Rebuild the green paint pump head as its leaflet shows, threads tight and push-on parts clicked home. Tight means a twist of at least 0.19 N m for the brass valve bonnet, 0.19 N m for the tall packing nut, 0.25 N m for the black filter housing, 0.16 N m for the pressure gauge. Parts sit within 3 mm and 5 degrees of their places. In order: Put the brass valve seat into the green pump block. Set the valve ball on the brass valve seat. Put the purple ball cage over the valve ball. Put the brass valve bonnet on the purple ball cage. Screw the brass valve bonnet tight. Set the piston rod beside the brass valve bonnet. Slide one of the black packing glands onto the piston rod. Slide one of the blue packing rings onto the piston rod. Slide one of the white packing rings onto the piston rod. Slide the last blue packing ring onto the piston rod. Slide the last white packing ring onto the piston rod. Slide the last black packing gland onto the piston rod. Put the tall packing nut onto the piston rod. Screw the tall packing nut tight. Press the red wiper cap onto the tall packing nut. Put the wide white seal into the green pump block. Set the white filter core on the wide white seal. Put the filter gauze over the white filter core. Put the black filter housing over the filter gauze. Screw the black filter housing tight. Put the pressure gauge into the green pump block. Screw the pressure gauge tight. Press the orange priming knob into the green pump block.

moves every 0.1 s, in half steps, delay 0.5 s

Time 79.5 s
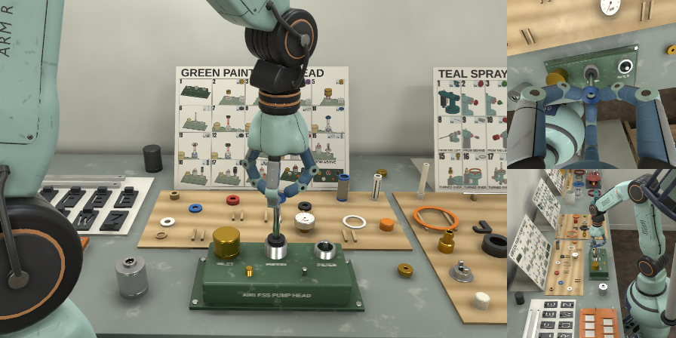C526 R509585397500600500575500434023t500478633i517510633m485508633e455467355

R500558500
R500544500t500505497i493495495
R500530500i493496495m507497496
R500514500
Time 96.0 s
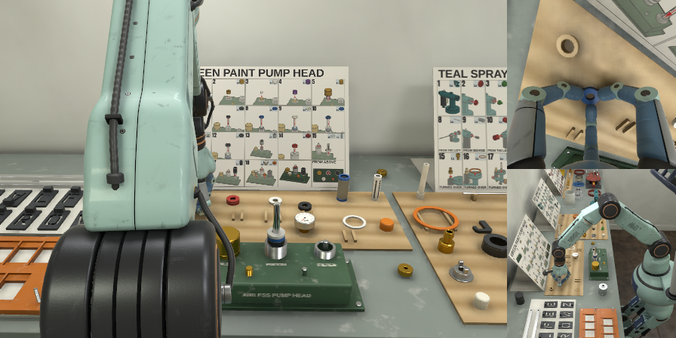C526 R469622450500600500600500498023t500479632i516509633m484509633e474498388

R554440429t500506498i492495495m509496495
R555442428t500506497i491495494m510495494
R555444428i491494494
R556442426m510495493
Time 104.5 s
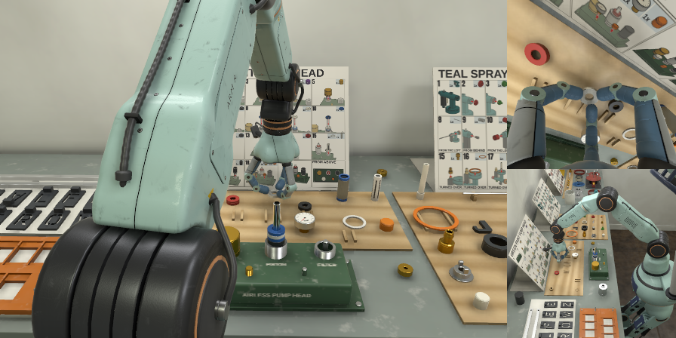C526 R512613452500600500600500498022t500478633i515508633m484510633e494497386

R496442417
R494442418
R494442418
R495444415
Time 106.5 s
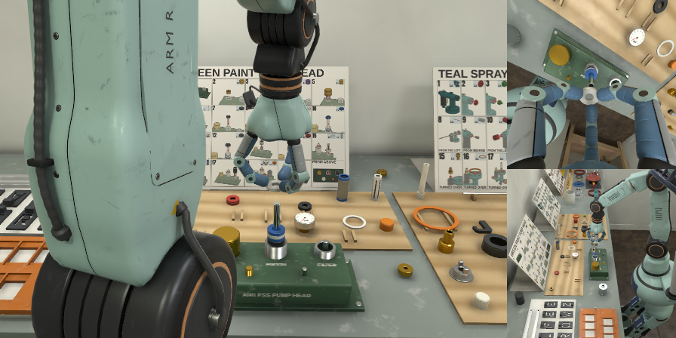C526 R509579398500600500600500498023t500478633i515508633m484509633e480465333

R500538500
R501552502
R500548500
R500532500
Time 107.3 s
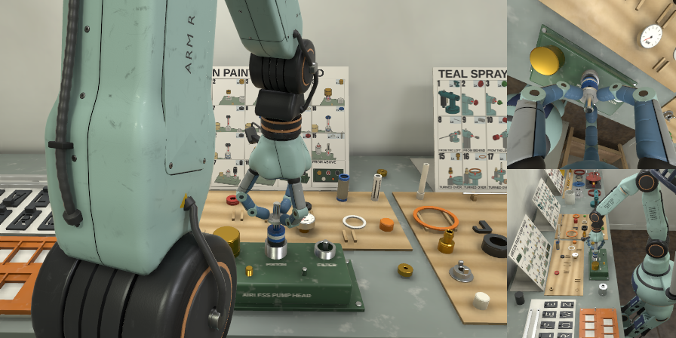C526 R510596398499600500600501498023t500478633i515508633m484509633e486468345

R500498500t500500499i499500500m501500500
Rt500498500i502501500m498501500
R502496503500498500500t500495500i504502500m496502500
R509488523500490500500t500490500i512507500m490506500
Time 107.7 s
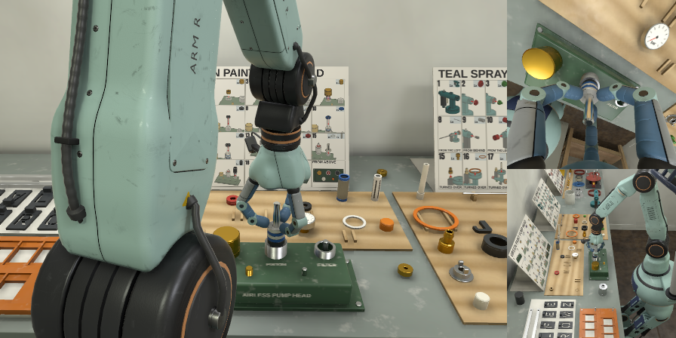C526 R510598398500600500600500498023t500478633i515508633m484509633e486469346

R517484545500480500500t500493500
R526500573499476498500i508505500m494504500
R534518594499476498500
R535528600500476500500t500501500
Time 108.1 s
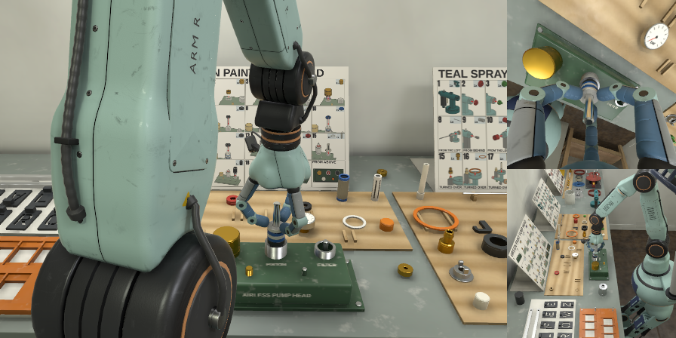C526 R510597398500600500600500498024t500477633i515509633m483510633e486469346

R537532599503476501500
R538532601502476499500
R535532600502476499500
R534536598502476499500
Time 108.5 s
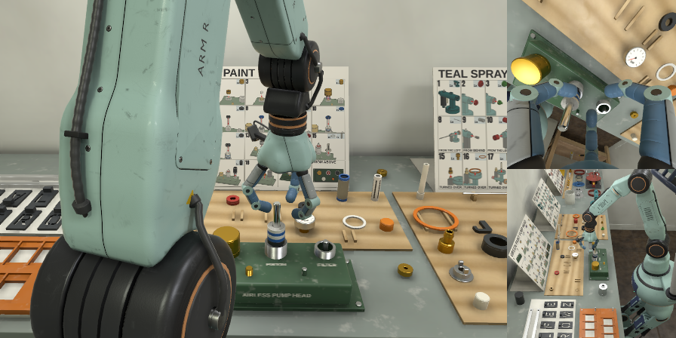C526 R515597413500600499599500515044t500469633i526515633m474515633e490474356

R534542594502476499500
R525546571502480499500
R516544544502484499500
R507528519503490501500
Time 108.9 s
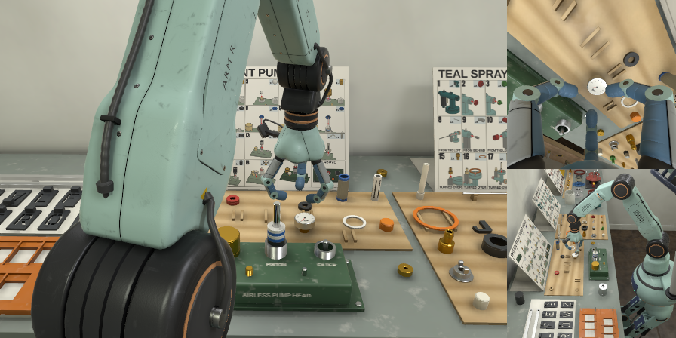C526 R523604435500600499594501533044t500470633i526515633m474515633e497486373

hold
R500500500502500499500
R500500500
hold
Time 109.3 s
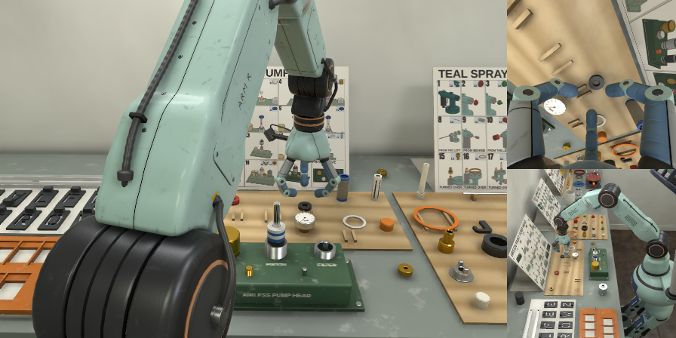C526 R528612450500600499589501546044t500470633i526515633m474515633e501497384

hold
hold
R500514500t500506500i495497500m505497500
R500530500
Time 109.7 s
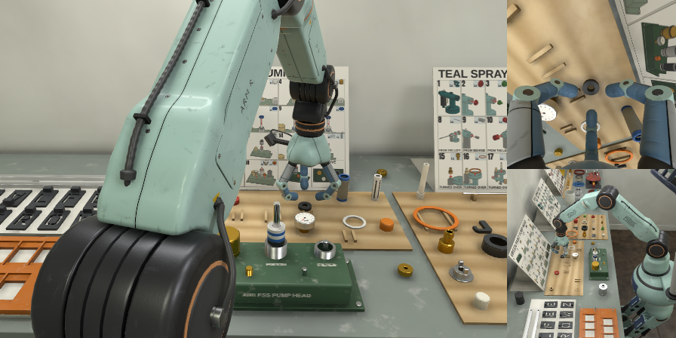C526 R528615451500600500588500548044t500470633i526515633m474515633e502501386

R500532500
R500524500t500504500i495497500m505497500
R500512500i495497500m505497500
Rt500503500i495497500
Rt500503500i495497500m505497500
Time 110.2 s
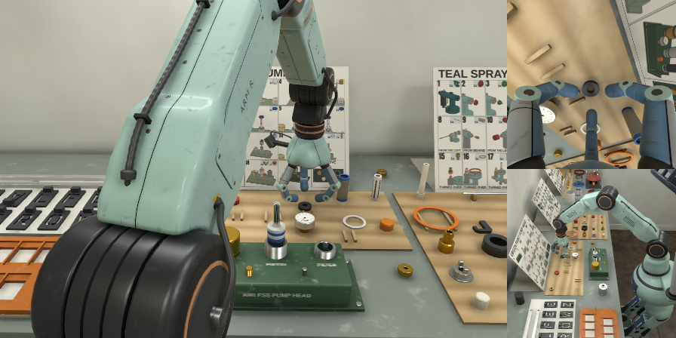C526 R528618451500600500588500548037t500474633i523514633m477514633e502502387

Rt500503500i495497500m505497500
Rt500504500i495497500
Rt500501498i497498497m503498497
Rt500503496i495497495m505497495
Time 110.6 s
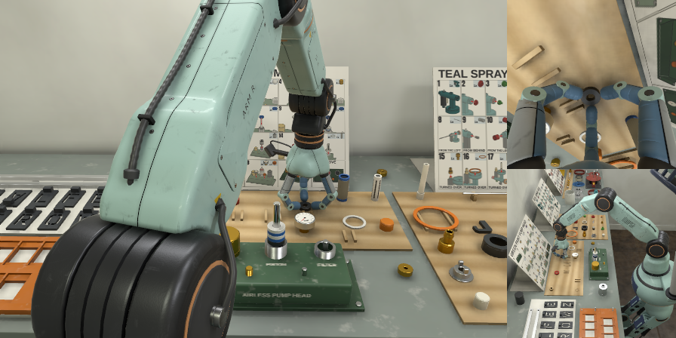C526 R528621451500600500588500548026t500478633i518510633m482510633e503504388

hold
Ri494497496m506497496
Rt500504498m507497496
Rt500505498
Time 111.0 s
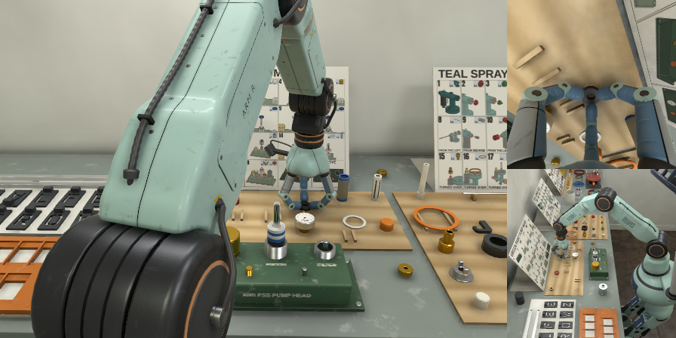C526 R528621451500600500588500548023t500479634i516509634m484509634e503504388

hold
R499496498
R497472490
R491446477
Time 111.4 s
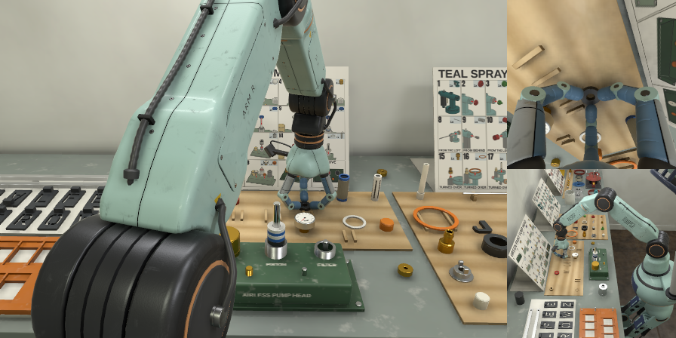C526 R528621451500600500588500548023t500479632i516509633m483509633e503504388

R482430453
R474426432
R470428420i493496495m508496495
R469432416t500505497i492495495m509495495
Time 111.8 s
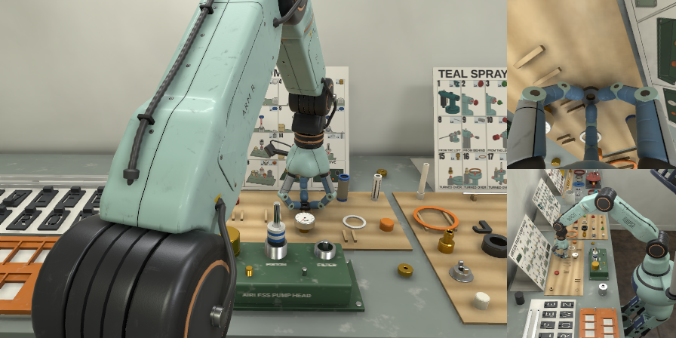C526 R528619450500600500588500548023t500479633i516509633m483509633e502502387

R468432414t500506496i491495494m510495494
R467432415
R467432415
R467432415
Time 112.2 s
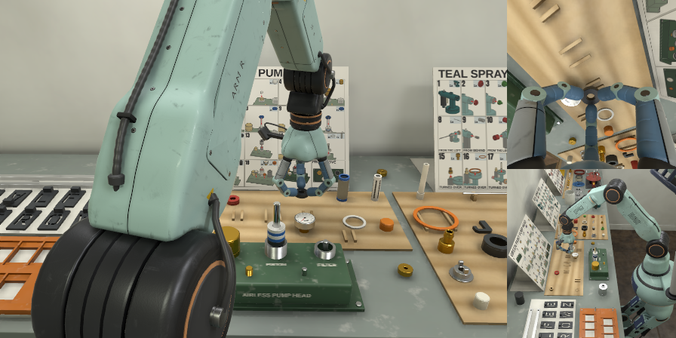C526 R524605439500600501588499548023t500479633i516509633m483509633e499490378

R467434412
R469442416
R474468432
R482494453
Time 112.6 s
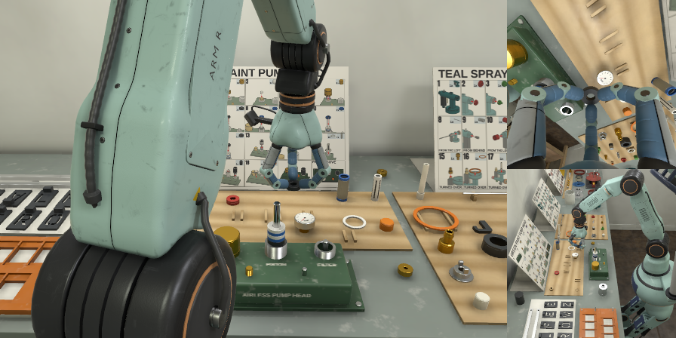C526 R517588418500600501588499548023t500479632i516509633m483509633e489472354

R491504477
R498502492
hold
hold
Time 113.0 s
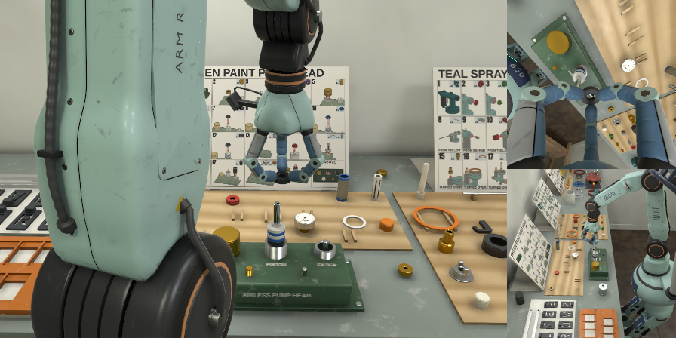C526 R511577402500600501588499548023t500479632i516509633m483509633e482466338

hold
hold
hold
R501520502
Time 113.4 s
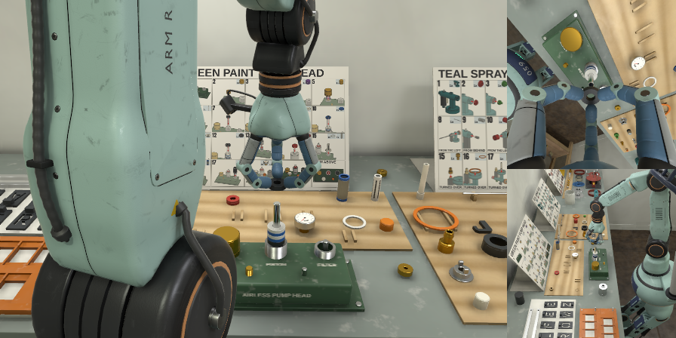C526 R509577397500600500588500548023t500479632i516509633m483509633e480465332

R501538502
R499538503
R500528500
R499520498
R500522500
R501534502
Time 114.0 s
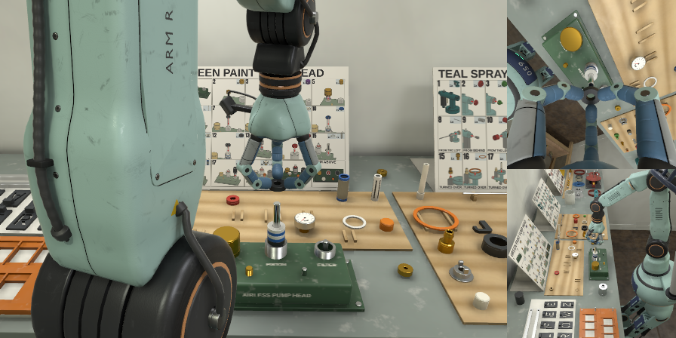C526 R509579397500600500588500548023t500479632i516509633m483509633e481465333

R501546502
R500542500
R499530498
R500514500
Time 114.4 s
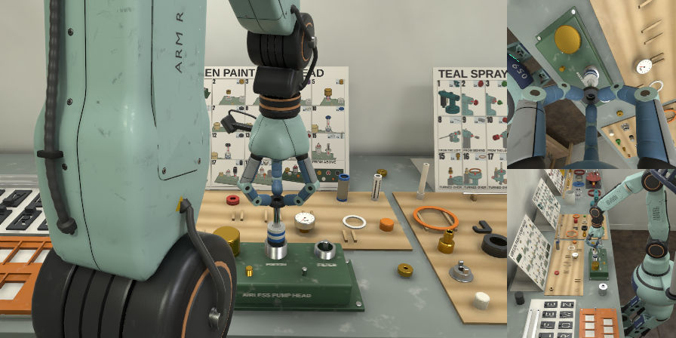C526 R509586398500600500588500548023t500479632i516509633m483509633e483466339

hold
hold
R500500500t500505497i493496496m508496495
R500498500t500502499i498498499m503498498
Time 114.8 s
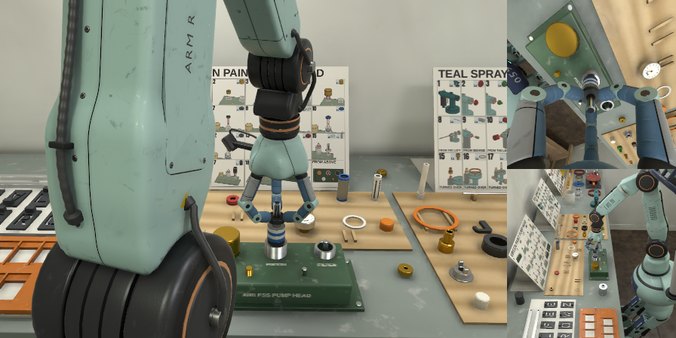C526 R509595398500600500588500548023t500479632i516509633m483509633e485468345

Rt500499500i501501500m499501500
R500494500t500496500i503502500m497502500
R497480499t500494500i505503500m495503500
R492462498t500488503i515509505m485509505
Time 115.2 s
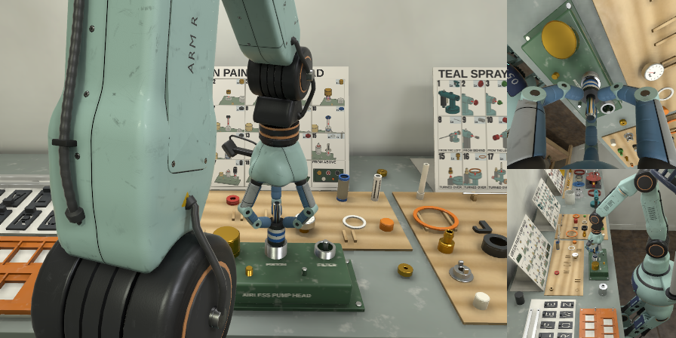C526 R509596398500600500588500548023t500479632i516509633m483509633e485468345

R473452497t500487508i518510510m483510510
R450452494t500487510
R433472493
R423496491t500495504
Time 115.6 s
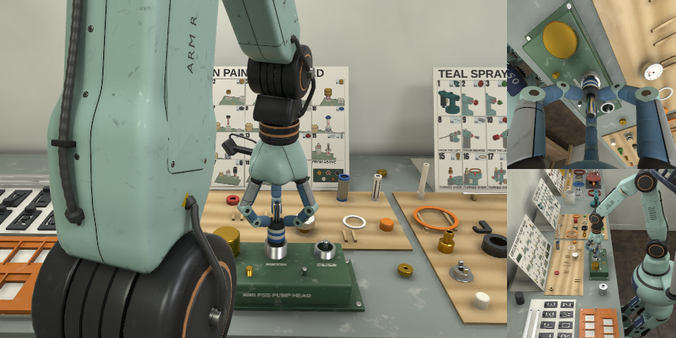C526 R509594398500600500588500548028t500476632i518510633m481511633e485468343

R418512490
R419518492501494502500
R418522490501464502500t500500499
R418522490499432503500
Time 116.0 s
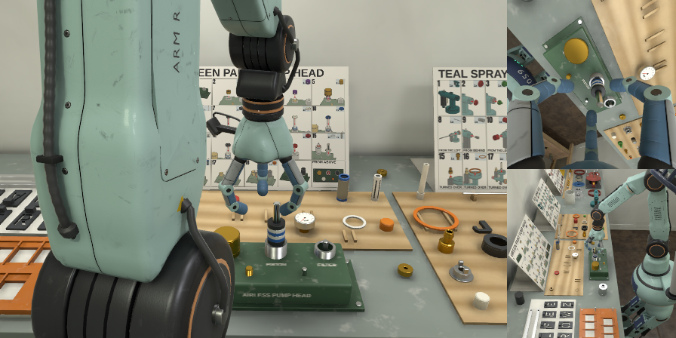C526 R500585396501600500588499548064t500461642i535520642m465520642e480465334

R419522492499418503500
R418524490499412503500
R418524490498410501500
R419526492500412500500
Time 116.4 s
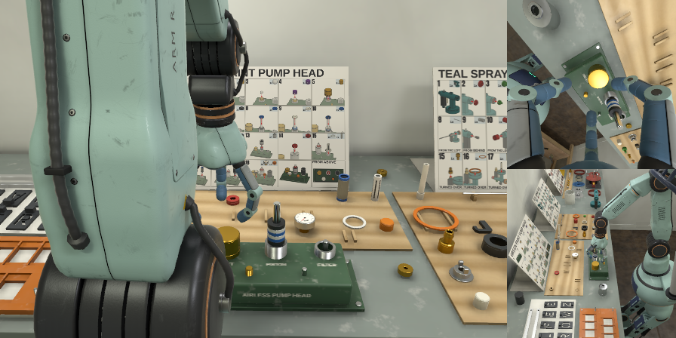C526 R482588394501600500581499558066t500459643i536520643m465520643e478465332

R423530491499412503500
R429534490499414503500
R450536494499428503500
R473534497499446503500
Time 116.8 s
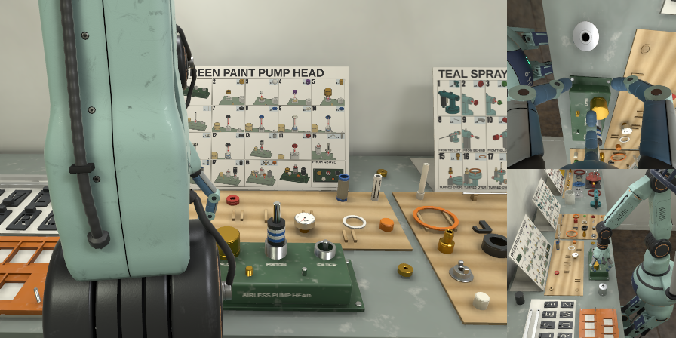C526 R466593392501600500538500592066t500459643i536520643m465520643e477465334

R490520499501470502500
R497506499
R500502500
hold
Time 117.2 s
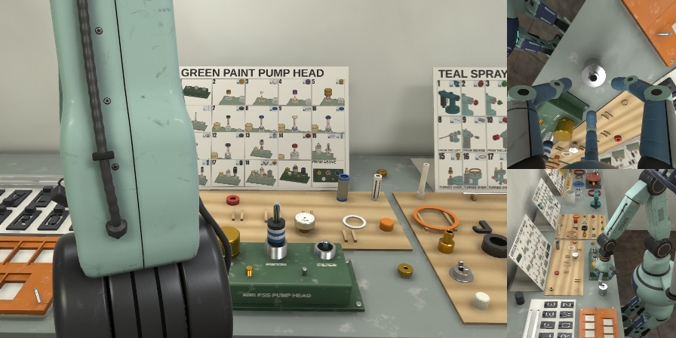C526 R451599390501600500475500597066t500459643i536520643m465520643e473467341

hold
hold
hold
R502520496t500504495i495497494m505497494
